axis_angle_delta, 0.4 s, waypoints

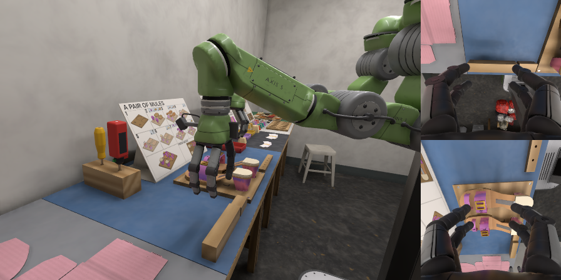R 562 52 163, 0 11 -99, -100 2 0, 71, tips 18 -43 147, 18 44 147, -18 43 147, -18 -43 147. L 468 415 138, -3 0 -100, 1 -100 0, 75, tips 18 45 146, 18 -46 147, -18 -45 146, -18 45 146. Base. Camera 303 816 347, 39 -88 -26, -91 -41 4

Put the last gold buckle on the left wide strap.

right position: -1.6 -7.4 2.2; rotation: -0.97 0.23 -0.03 6.3; gripper: 7.0; thumb: 0.0 0.0 0.0; index: 0.0 0.0 0.0; middle: 0.0 0.0 0.0; ring: 0.0 0.0 0.0
left position: 0.0 0.0 0.0; rotation: 0.91 -0.38 -0.15 0.1; gripper: 7.5; thumb: 0.0 0.0 0.0; index: 0.0 0.1 0.0; middle: 0.0 0.0 0.0; ring: 0.0 0.0 0.0
base: 0.0 0.0 0.0
